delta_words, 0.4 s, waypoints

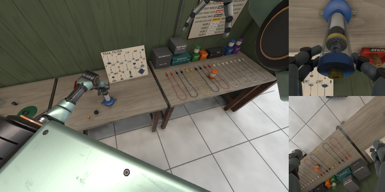R 229 195 448, 0 100 0, -93 0 37, 126, tips 0 -75 146, 12 74 147, -12 74 147. L -325 664 554, -9 90 42, -98 0 -21, 51, tips 0 34 145, 12 -34 146, -12 -33 147. Base. Camera 865, 0 81 58, 100 0 0

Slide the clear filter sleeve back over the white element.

R right 0 L right 1 down 29 close 15t500483496i500514497m500513498 B500500500
